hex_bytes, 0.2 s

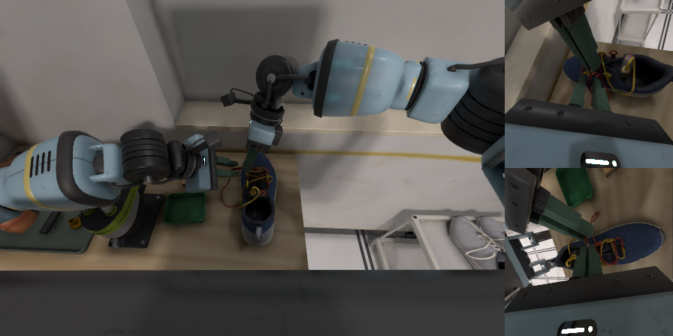R -10 395 298, -28 91 -29, 6 32 95, 3. L -48 405 292, 61 70 38, 12 40 -91, 14. Base. Head 0 54. Camera 1350, 0 81 59, 100 0 0

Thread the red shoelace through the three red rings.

800800800800800800FFF800800800800800800FB0800800800800800
